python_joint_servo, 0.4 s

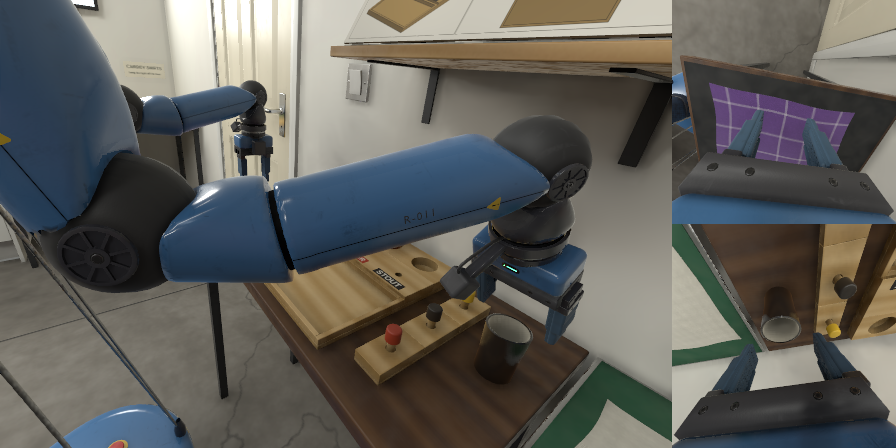R joints 25 16 91 11 -82 -24, 589 -405 107, 46 0 -89, 0 100 0, 78. L joints 14 20 82 0 -102 -104, 540 333 66, 0 0 -100, 100 0 0, 56. Torso joints 727. Base. Camera 196 -521 359, 55 72 -43, 81 -58 8
right.servo_j([0.436, 0.274, 1.583, 0.196, -1.423, -0.424])
right.gripper.move(0.078)
left.servo_j([0.249, 0.344, 1.429, -0.002, -1.777, -1.819])
left.gripper.move(0.056)
torso.move(0.727)
base.move(0.000, 0.000, 0.000)

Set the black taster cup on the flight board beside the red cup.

right.servo_j([0.433, 0.270, 1.485, 0.198, -1.322, -0.441])
